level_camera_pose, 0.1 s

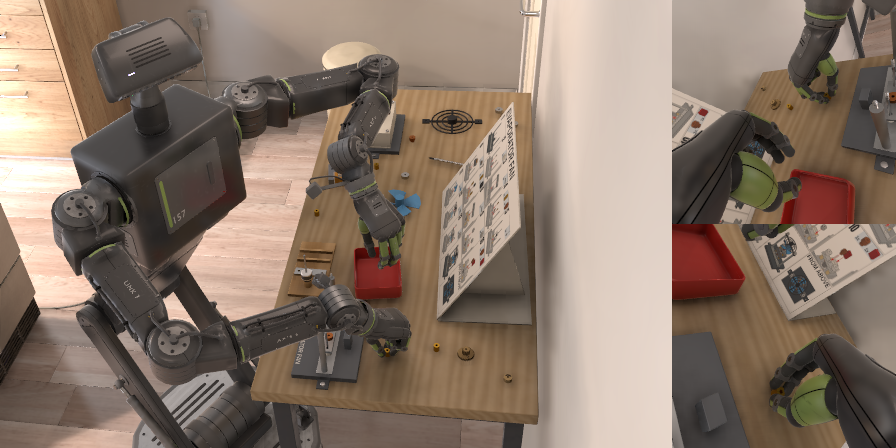R 12 1309 1129, 0 100 0, 86 0 51, 3, tips 15 37 125, 24 54 125, 6 55 125, -9 40 59, -21 40 54. L 5 1215 1296, 0 100 0, -60 0 80, 24, tips 15 -28 124, 24 -66 125, 6 -67 125, -10 -41 66, -21 -39 60. Base. Camera 2193, -4 65 76, 100 7 0
R503827532500600500586500551003t500500500i500500500m500500500r500500500l500500500 L501804574500600500440500580024t500500500i500500500m500500500r500500500l500500500 B500500500

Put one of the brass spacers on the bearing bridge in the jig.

R501821533500600500587500549000t500507498i499496499m501497499r499501499l500501499 Lr500500499l501500499
